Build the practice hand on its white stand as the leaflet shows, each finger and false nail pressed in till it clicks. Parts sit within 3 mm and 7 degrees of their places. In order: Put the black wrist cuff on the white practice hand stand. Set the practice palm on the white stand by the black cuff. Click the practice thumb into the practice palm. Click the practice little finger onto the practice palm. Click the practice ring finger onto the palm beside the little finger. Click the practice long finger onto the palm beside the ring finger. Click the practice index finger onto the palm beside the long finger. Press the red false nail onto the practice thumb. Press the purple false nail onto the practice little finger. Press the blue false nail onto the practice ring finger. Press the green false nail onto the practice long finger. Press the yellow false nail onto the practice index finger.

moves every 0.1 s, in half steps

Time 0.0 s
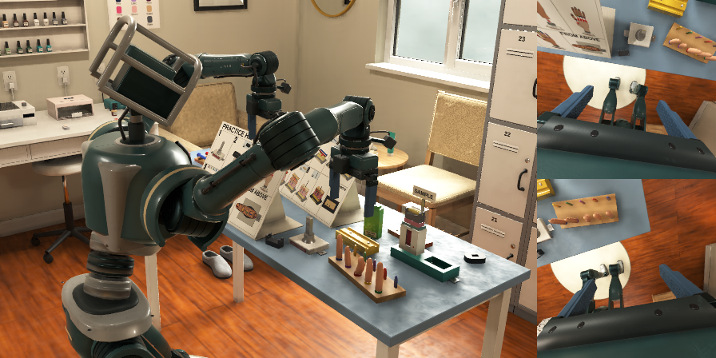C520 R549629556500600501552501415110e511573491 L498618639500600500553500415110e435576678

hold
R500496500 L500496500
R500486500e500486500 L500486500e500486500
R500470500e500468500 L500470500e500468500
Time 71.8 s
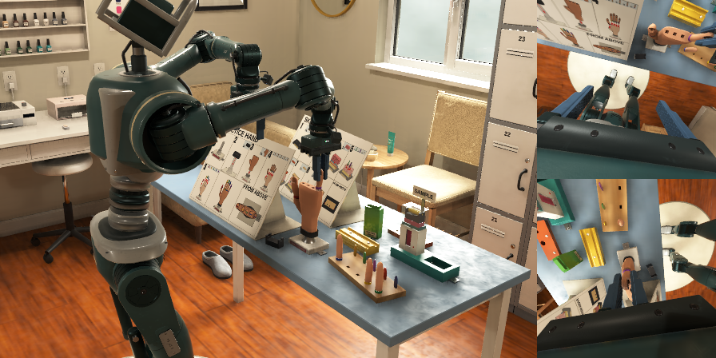C520 R539646645502600500419501441015e524567575 L487615655500600500559500419110e451564721

hold
hold
R500508500e498498504
R500516500
R500518500
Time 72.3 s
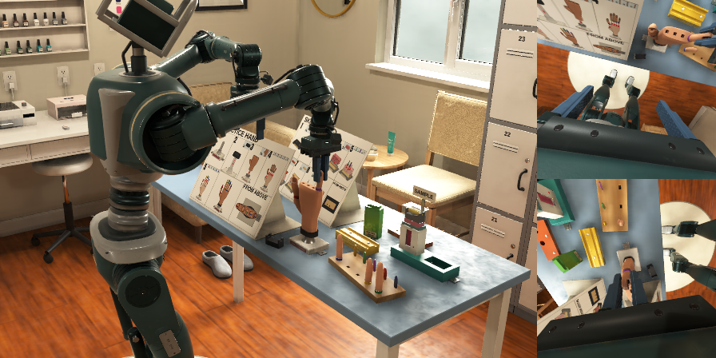C520 R539647645502600500419502441015e523566575 L487616655500600500559500419110e451565721

R500522500
R500524500
hold
hold
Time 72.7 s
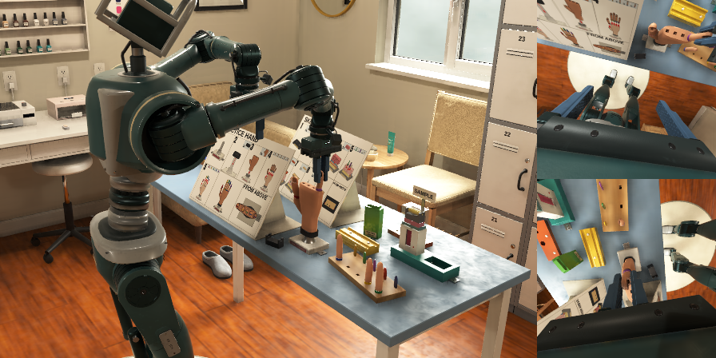C520 R539647645502600500419502441015e523567575 L487615654500600500559500419110e451565721

hold
R498514500
R498506500
R498500500
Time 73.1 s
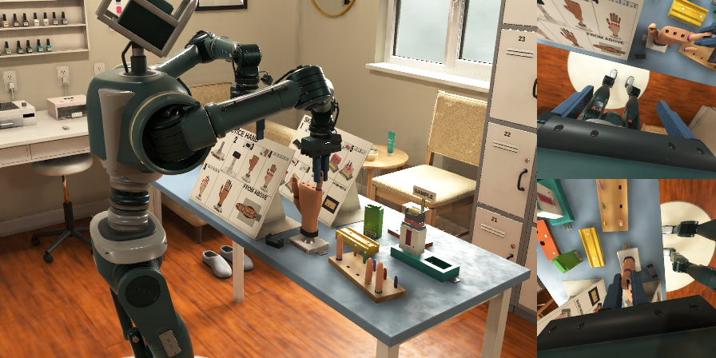C520 R539647645502600500419502441015e523567575 L487616655500600500559500419110e451565721

R498494500
R498492500
R500490500
hold
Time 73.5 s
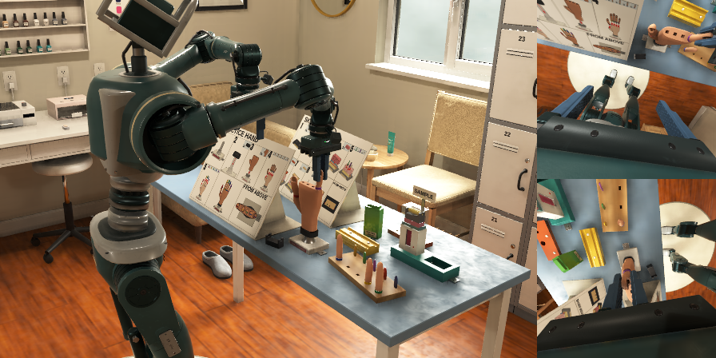C520 R539646645502600500419502441015e523566575 L487615655500600500559500419110e451565721

hold
hold
R500504500
R500510500500500500517
R500508500
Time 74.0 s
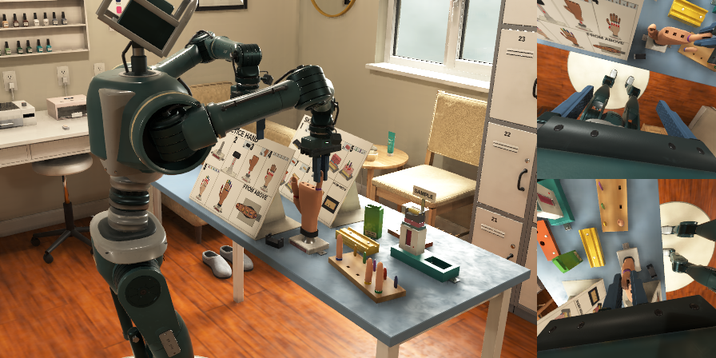C520 R539647645502600500419501441015e523567575 L487615655500600500559500419110e451565721

hold
hold
R500498500
R500480500
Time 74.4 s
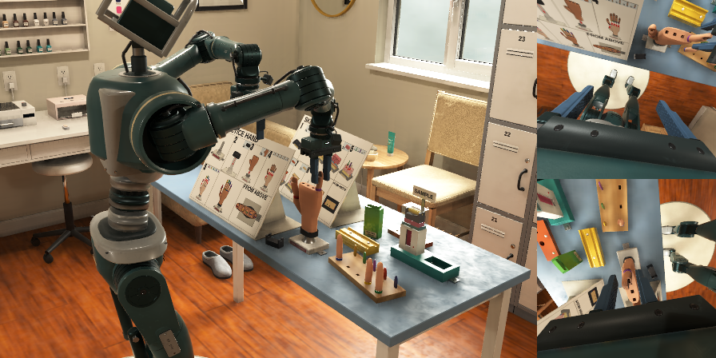C520 R539647645502600500419501441032e524567575 L487615655500600500559500419110e451565721

R500456500500498500500
R502438496500486500500e491468487
R505434490500470500500
R509456487500454500500
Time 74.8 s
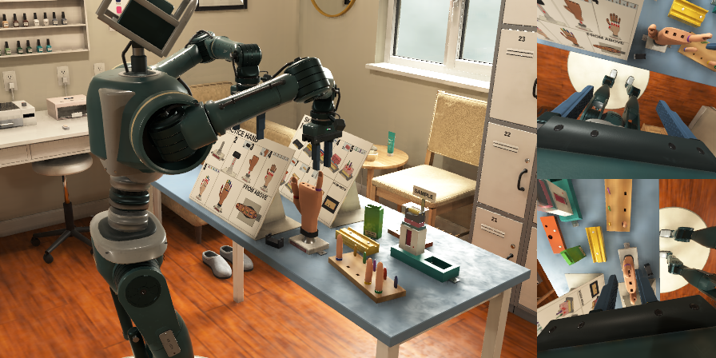C520 R540635644502600500426502432032e522561573 L487615655500600500559500419110e451565721

R512484483500442502500
R512500481500438502500
R512502483500438502500e506508481
R512502481500438502500e504504482
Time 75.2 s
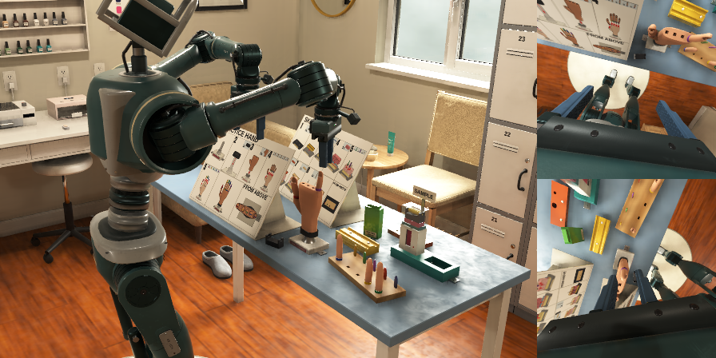C520 R542633641502600501463501407032e524563568 L488615655500600500559500419110e451564721

R512500481500438500500
R512500481500436500500
R512500481498436502500
R512502481498438502500
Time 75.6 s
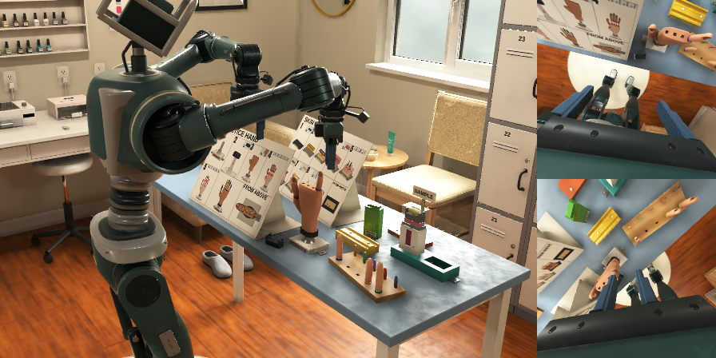C520 R545633636501600501509501400032e525566564 L487616655500600500559500419110e451564721

R512502483500438500504
R512506481500436500500e504508484
R512510481500436500500e503508486
R512528481500438500500e505518486
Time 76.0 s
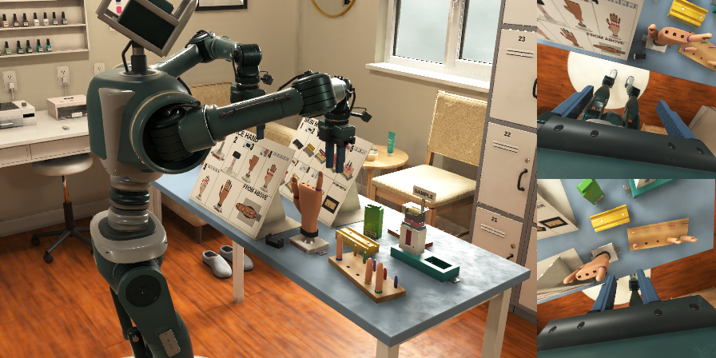C520 R547634632501600501554500416036e526568560 L487615655500600500559500419110e451564721

R512546483500438502500e507530489
R512558481500438502500e509534491
R514562481500438500500
R512570481500436500500
